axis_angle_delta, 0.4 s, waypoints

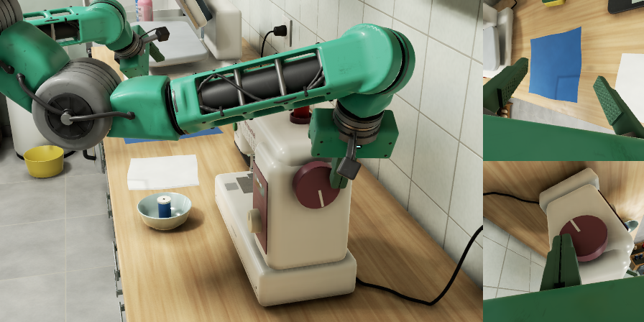R 495 -297 230, 1 40 -92, -99 16 6, 0. L 313 408 190, 49 51 -71, -15 -76 -64, 104. Camera 152 -1121 689, 21 88 -43, 97 -23 0

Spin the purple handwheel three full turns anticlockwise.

right position: -3.3 0.5 0.4; rotation: 0.95 0.29 -0.12 0.8
left position: 0.0 0.1 0.0; rotation: 0.95 0.26 -0.15 0.1
